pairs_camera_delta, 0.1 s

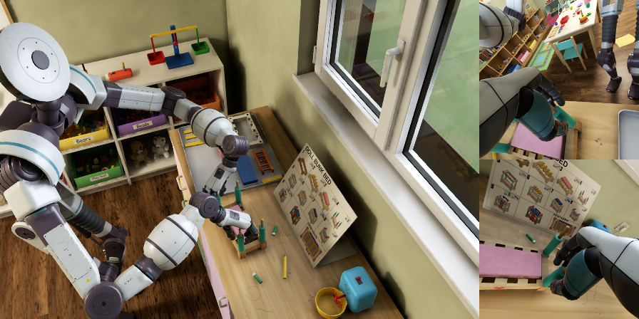R 0 295 1715, 4 71 70, 100 -4 -2, 33, tips 21 32 153, 33 85 154, 8 86 154. L -93 158 1861, 3 69 72, 59 -60 55, 34, tips 22 -31 153, 34 -85 155, 8 -85 154. Base. Camera 1564, -5 -70 -71

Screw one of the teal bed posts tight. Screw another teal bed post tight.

R: position x=+0 y=+1 z=-1 rotation rx=-0.2 ry=-18.0 rz=-18.5 grip=+2 thumb thumb_x=+0 thumb_y=-1 thumb_z=+0 index index_x=+0 index_y=+1 index_z=+0 middle middle_x=+0 middle_y=+0 middle_z=+0 | L: position x=-1 y=-1 z=+0 rotation rx=-1.7 ry=-17.6 rz=-18.4 grip=+1 thumb thumb_x=-1 thumb_y=+0 thumb_z=+0 index index_x=+0 index_y=-1 index_z=+0 middle middle_x=+0 middle_y=-1 middle_z=+0 | base forward=+0 left=+0 turn_left=+0.0
